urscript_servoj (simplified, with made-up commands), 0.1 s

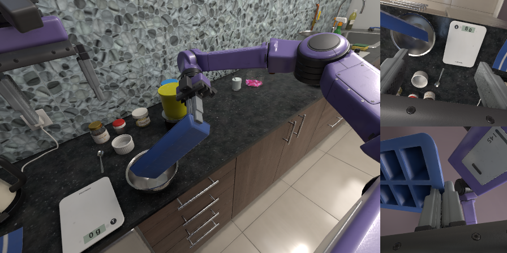R joints 111 30 65 68 120 139 55, 461 -108 273, -75 51 -43, -66 -55 51, 6. L joints 155 16 43 74 13 -119 75, 488 133 413, 0 0 -100, 0 100 0, 94. Torso joints 770. Camera 142 97 542, 69 -40 -61, -57 -82 -11
right: servoj([1.9301, 0.5317, 1.1308, 1.1884, 2.0914, 2.4191, 0.9574])
right: rq_move(239)
left: servoj([2.7136, 0.2773, 0.7578, 1.2861, 0.2182, -2.0851, 1.3044])
left: rq_move(0)
set_torso([0.770])

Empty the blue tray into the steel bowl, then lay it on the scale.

right: servoj([1.8669, 0.5120, 1.1304, 1.0804, 2.1546, 2.4936, 0.9722])
right: rq_move(241)
